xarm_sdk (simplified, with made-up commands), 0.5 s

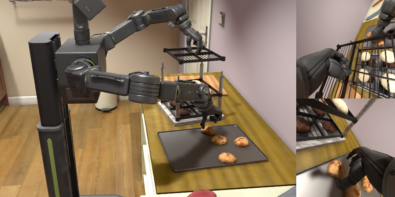R 583 -142 904, 0 0 -100, 78 63 0, 43, tips 13 1 100, 13 77 100, 6 37 62, -9 34 55, -18 33 50. L 545 139 1141, 0 0 -100, -87 49 0, 10, tips 12 -29 104, 20 -52 105, 6 -51 105, -9 -35 47, -18 -35 43. Camera 319 -1362 1551, 0 92 -39, 100 -1 -1
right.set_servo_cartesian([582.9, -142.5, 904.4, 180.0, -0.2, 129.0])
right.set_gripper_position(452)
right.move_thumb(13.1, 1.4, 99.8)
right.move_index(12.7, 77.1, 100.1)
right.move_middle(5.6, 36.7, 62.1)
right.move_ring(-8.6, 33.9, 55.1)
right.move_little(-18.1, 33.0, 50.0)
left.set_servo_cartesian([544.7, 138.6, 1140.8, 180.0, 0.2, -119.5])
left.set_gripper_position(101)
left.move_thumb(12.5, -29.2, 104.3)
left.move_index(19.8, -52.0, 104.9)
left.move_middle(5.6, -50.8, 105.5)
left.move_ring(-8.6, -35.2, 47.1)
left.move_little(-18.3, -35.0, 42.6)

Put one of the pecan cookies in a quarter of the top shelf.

right.set_servo_cartesian([582.9, -142.9, 904.3, 180.0, -0.2, 129.0])
right.move_thumb(13.0, 2.0, 99.7)
right.move_middle(5.6, 36.7, 62.2)
right.move_ring(-8.7, 33.8, 54.8)
right.move_little(-17.7, 32.4, 49.2)
left.set_servo_cartesian([530.3, 72.3, 1133.8, 179.9, 0.2, -118.9])
left.set_gripper_position(0)
left.move_thumb(13.6, -42.1, 99.6)
left.move_index(19.2, -46.4, 103.3)
left.move_middle(5.0, -44.6, 102.9)
left.move_ring(-8.8, -35.4, 47.0)
left.move_little(-17.8, -34.6, 42.8)
